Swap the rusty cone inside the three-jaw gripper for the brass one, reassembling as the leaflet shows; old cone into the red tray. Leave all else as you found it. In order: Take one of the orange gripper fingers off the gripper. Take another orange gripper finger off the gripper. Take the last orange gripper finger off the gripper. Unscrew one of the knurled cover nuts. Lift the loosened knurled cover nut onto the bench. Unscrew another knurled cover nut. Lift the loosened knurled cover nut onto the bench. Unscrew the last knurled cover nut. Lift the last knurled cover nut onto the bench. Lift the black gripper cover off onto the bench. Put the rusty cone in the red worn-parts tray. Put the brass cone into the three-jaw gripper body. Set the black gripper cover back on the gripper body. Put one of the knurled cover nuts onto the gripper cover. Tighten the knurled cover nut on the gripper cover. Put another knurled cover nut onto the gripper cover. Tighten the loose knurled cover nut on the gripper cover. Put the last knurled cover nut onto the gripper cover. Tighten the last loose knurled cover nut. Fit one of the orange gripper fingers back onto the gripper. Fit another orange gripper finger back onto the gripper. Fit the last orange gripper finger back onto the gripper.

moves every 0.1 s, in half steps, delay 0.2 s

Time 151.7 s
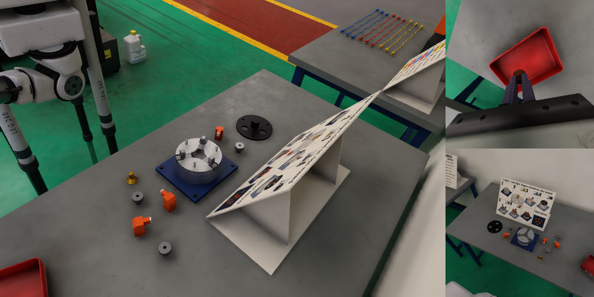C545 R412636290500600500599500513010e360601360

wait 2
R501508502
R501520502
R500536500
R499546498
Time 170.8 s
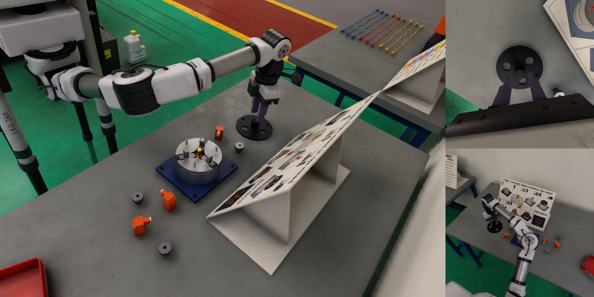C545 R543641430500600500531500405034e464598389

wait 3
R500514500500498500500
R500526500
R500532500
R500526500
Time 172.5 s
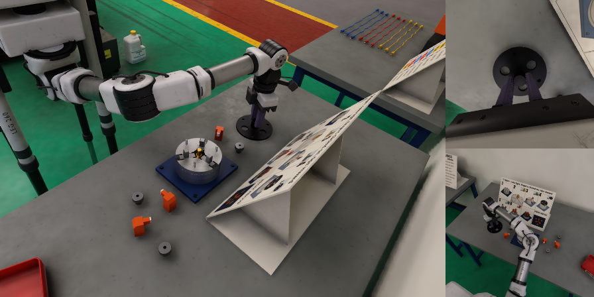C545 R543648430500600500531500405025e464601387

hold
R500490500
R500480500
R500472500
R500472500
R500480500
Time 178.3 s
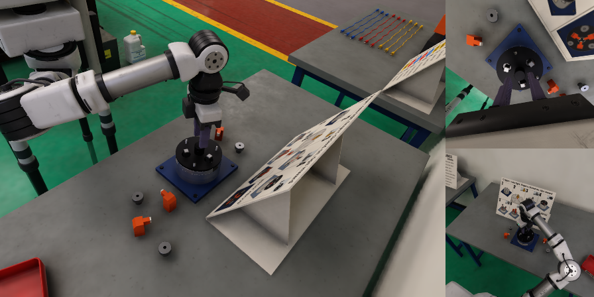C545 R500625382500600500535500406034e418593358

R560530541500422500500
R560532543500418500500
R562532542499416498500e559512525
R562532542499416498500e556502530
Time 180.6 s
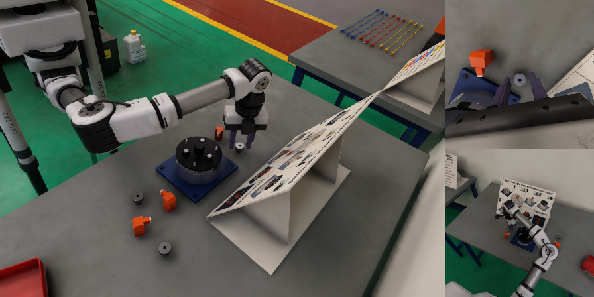C545 R529649401500600500599500510039e447607368

hold
hold
R500500500500500500475
hold
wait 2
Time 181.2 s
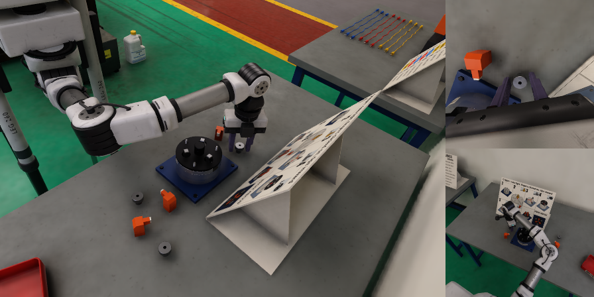C545 R529651401500600500599500510039e447609367

hold
hold
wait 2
R500490500
R500478500
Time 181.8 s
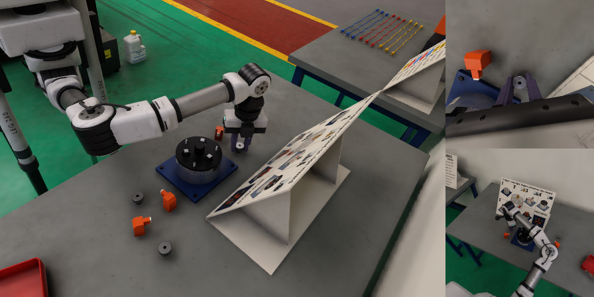C545 R529651401500600500599500510026e447609367

R501472502
R500474500
R500484500
hold
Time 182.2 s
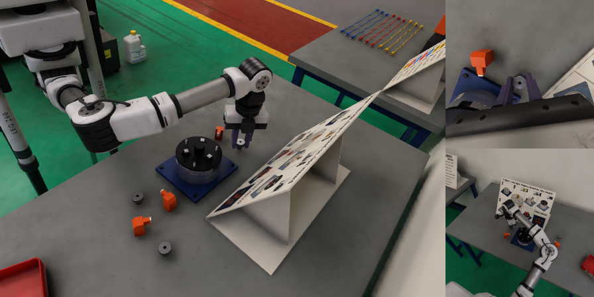C545 R529647402500600500599500510026e447607368

hold
hold
R497488497500494500500
R491474492500484500500
R480460483500460500500
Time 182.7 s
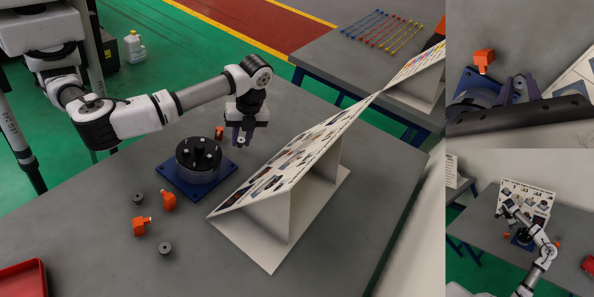C545 R529645402500600500599500511026e447606368

R469456473500436500500e468468489
R463458467500422500500e463468486
R460458464498418501500e464482483
R460462464498414501500e466494483
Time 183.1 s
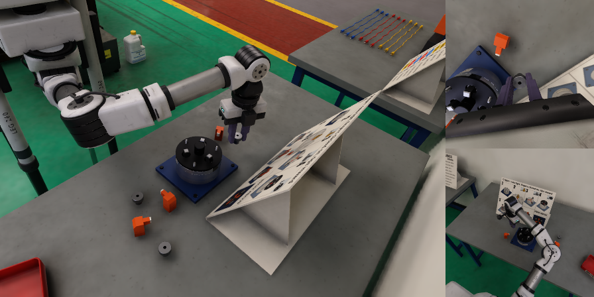C545 R525638398500600500593500537026e443602367

R460464464499414502500e461478486
R463468465501418502500e461476488
R466472468500424500500
R472490475500440500500
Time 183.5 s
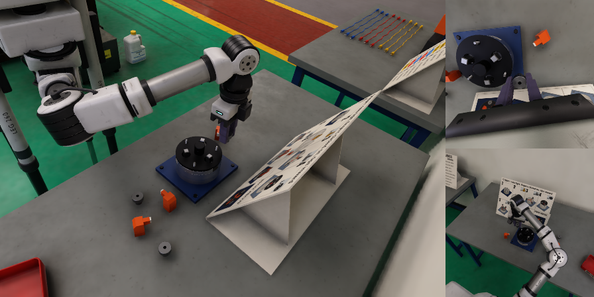C545 R516629390500600500550500587026e435599363

R482504482498460501500
R491508492499480502500
hold
R500500500500498500500
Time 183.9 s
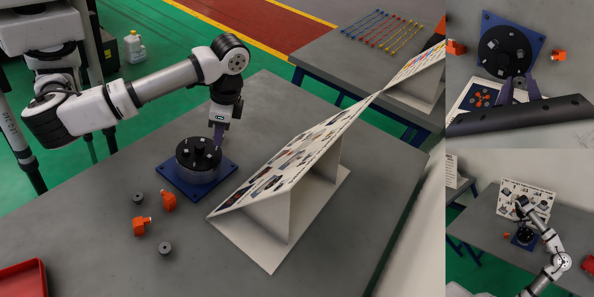C545 R511627385500600500516500599026e430599360

hold
hold
R500500500
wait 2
R500506500
R500512500
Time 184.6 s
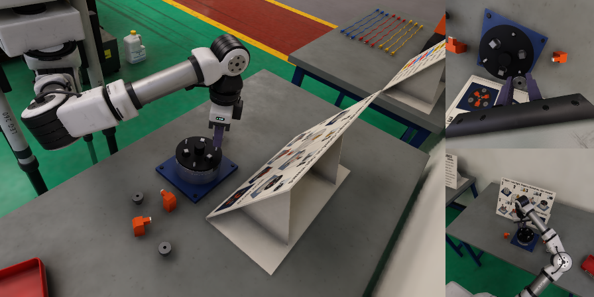C545 R511628385500600500512500599026e429599360

R500518500
R500518500
R500516500
R500514500
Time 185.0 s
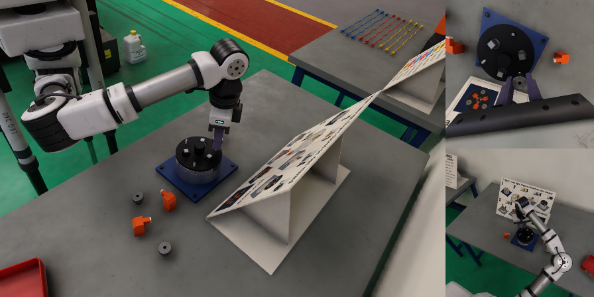C545 R511630385500600500512500599026e429600360

hold
hold
R500504500500548500500
R500504500500594500500
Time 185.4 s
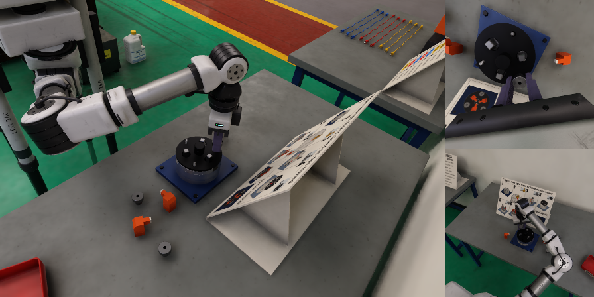C545 R511632385500600500512500599026e429601359

R500504500502618499500
R500504500502620499500
R501504502502620499500
R501504502502620499500
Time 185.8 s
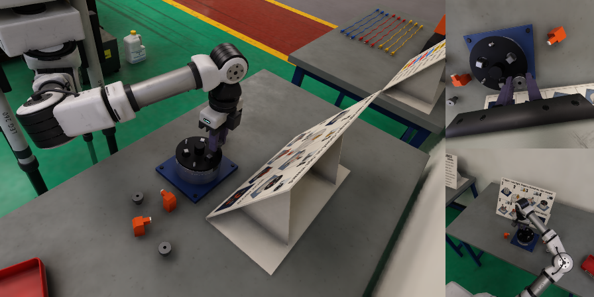C545 R511632385500600500569500573026e428598360

R501504502502620499500
R501504502502620499500
R501504502502620499500e495488504
R501504502500620500500
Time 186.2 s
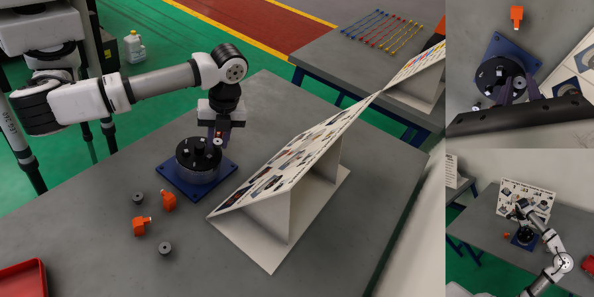C545 R511632385500600500600500507026e426592362

R501504502500620500500e499504498
R501504502499620498500e499504498
R501504502501620498500e501512496
R501504502501620498500
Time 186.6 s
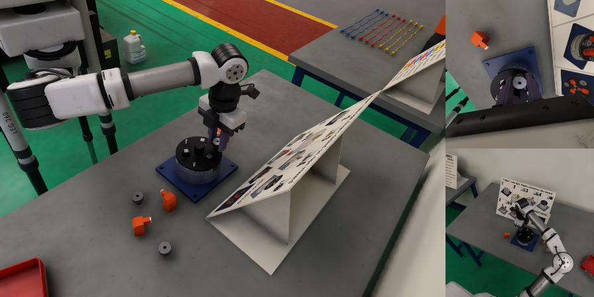C545 R511632385500600500563500423026e425590363

R502504501500620500500e499504498
R501504502500620500500e502500499
R502502501500620500500e503508497
R502502501502620499500e500502500
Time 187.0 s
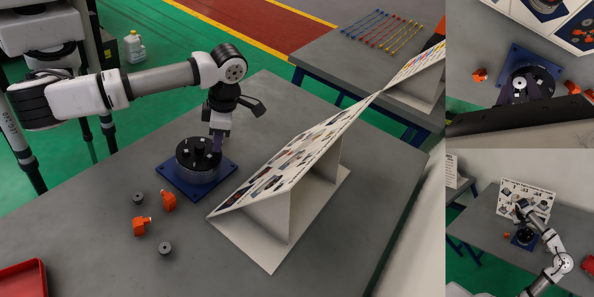C545 R511633385500600500483500401026e425590362

R502502499502620499500e500502500
R500502500500620500500e500500500
R500502500500620500500e498496501
R500502500502618499500e499502498
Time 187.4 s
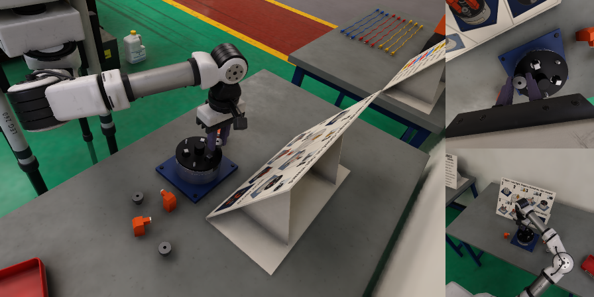C545 R511633385500600500421500439026e425590362

R500502500502618499500
R500502500499620498500e499504498
R500502500500620500500
R500502500500612500515e495490504
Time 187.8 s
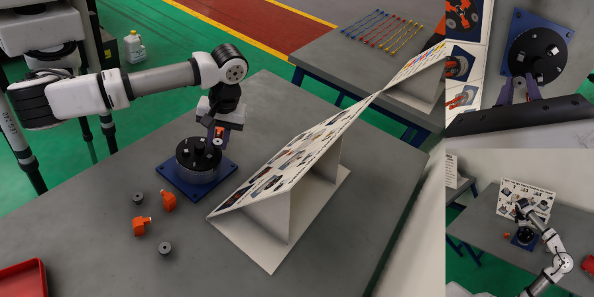C545 R511633385500600500404500529026e425590363

R500502500500572500509
R500502500500528500500
hold
hold
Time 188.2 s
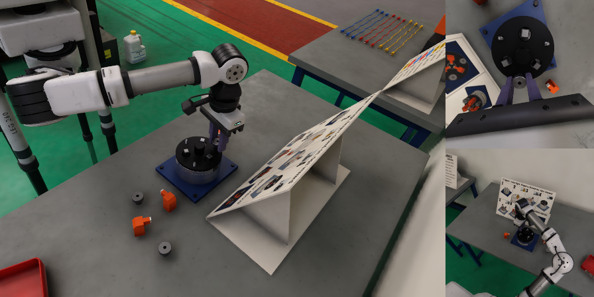C545 R511633385500600500441500581027e425588363

hold
R500500500500492500500
R500500500500450500500
R500500500500404500500
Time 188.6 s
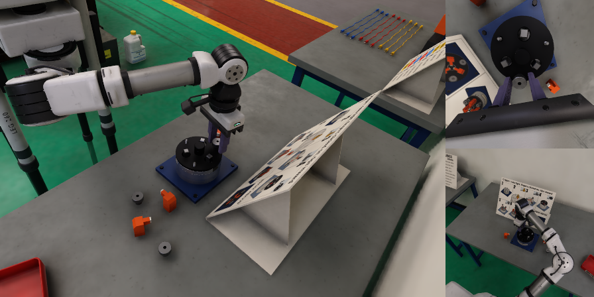C545 R511633385500600500441500580034e424588363

R500500500500380500500
R500500500500376500500
R500500500500374500500
R500500500498374501500e512536490
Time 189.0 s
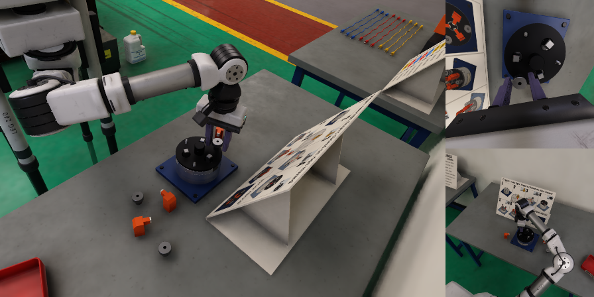C545 R511633385500600500407500537034e426592361

R500500500498374501500
R500500500498374501500e504508499
R500500500500376500500
R500498500500376500500e502502499
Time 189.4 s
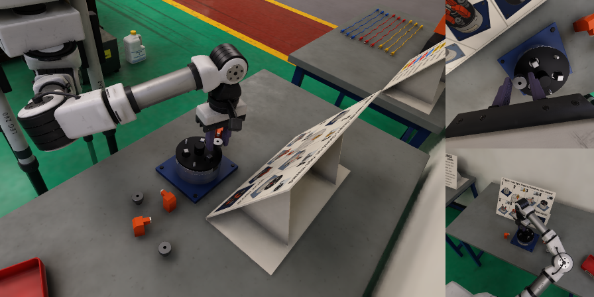C545 R511633385500600500419500441034e428599360

R500502500500374500500e498496501
R500500500498374501500
R500500500498374501500e498496501
R502500499500374500500e500498500
